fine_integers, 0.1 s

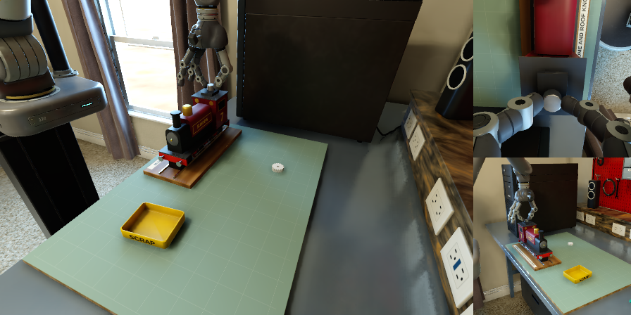R 444 355 217, 0 0 -100, -99 -14 0, 20, tips 0 -23 175, 30 94 176, 0 20 177, -30 94 176. Base. Camera 938 -273 456, -44 71 -55, 84 54 2
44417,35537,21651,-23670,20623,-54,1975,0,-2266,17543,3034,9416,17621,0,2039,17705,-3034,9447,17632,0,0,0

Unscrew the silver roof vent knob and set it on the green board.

44346,35502,21717,-23124,21237,-56,1961,0,-2366,17543,3034,9432,17600,0,2139,17705,-3034,9512,17626,4,0,2
